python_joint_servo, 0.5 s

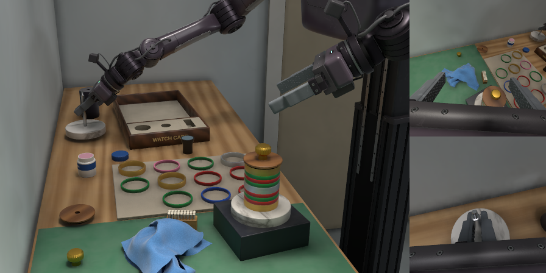R joints 27 45 -38 69 -9 -36 -109, 671 -446 81, 70 -29 -65, -38 -93 0, 10. L joints -20 47 44 122 -74 2 -123, 458 331 323, 67 -51 -54, -61 -79 -1, 110. Torso joints 822. Base. Camera 922 1054 587, -37 -85 -37, -91 40 0
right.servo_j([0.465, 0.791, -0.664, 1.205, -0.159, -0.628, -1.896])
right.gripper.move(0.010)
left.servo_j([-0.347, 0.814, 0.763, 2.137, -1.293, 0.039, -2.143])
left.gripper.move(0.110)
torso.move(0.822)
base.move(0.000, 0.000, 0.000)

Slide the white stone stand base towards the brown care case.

right.servo_j([0.443, 0.757, -0.730, 1.348, -0.075, -0.778, -1.886])
right.gripper.move(0.007)
left.servo_j([-0.348, 0.812, 0.764, 2.137, -1.293, 0.039, -2.146])
